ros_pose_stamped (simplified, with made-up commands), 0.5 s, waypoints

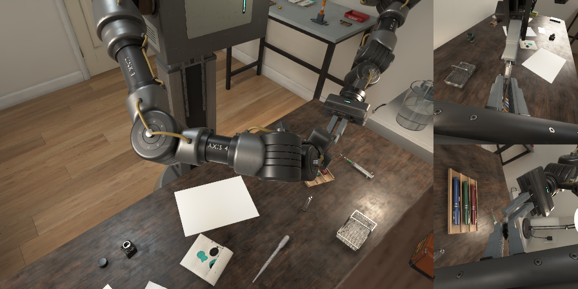R 519 73 176, -29 85 -45, -2 46 89, 10. L 501 124 160, 37 -82 -43, -93 -36 -10, 11. Base. Camera 823 -438 707, -60 37 -71, 52 85 0
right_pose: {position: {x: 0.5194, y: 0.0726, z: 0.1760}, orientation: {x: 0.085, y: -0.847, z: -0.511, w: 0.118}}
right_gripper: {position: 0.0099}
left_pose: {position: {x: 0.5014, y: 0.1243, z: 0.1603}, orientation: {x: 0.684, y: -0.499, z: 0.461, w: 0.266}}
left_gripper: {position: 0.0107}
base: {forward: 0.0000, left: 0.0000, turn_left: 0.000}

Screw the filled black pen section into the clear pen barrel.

right_pose: {position: {x: 0.5200, y: 0.0727, z: 0.1761}, orientation: {x: 0.127, y: -0.843, z: -0.516, w: 0.090}}
right_gripper: {position: 0.0191}
left_pose: {position: {x: 0.5012, y: 0.1244, z: 0.1604}, orientation: {x: 0.683, y: -0.500, z: 0.461, w: 0.266}}
left_gripper: {position: 0.0000}
